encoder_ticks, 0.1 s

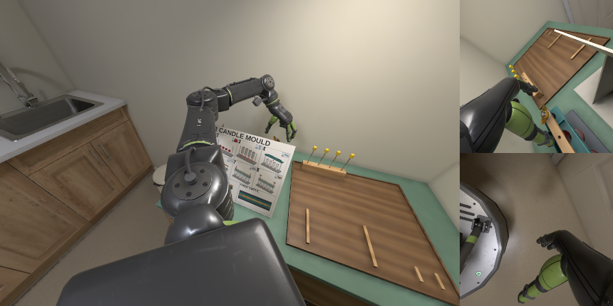R joints 19 27 -107 29 106 -22 20, 123 -332 437, -71 23 -67, 61 -28 -74, 96, tips 15 -12 123, 21 106 124, 4 106 125, -13 107 122, -28 104 102. L joints 97 83 -96 63 126 -78 -74, 424 565 1024, 1 0 -100, -65 76 0, 93, tips 15 8 124, 23 -99 126, 6 -100 125, -10 -40 66, -21 -39 59. Torso joints 452. Base. Head 73 42. Camera 46 82 1428, 22 71 -67, 96 -29 0
2267,2356,826,2377,3256,1795,2281,96,15,-12,123,21,106,124,4,106,125,-13,107,122,-28,104,102,3152,2996,953,2765,3477,1157,1210,93,15,8,124,23,-99,126,6,-100,125,-10,-40,66,-21,-39,59,452,0,0,2048,2878,2524

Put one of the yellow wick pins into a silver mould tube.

2266,2356,827,2376,3257,1795,2280,96,15,-12,123,21,106,124,4,106,125,-13,107,122,-28,104,102,3159,2992,963,2821,3434,1242,1371,72,15,-5,124,24,-92,125,6,-88,125,-10,-40,66,-21,-39,59,452,0,0,2048,2877,2524
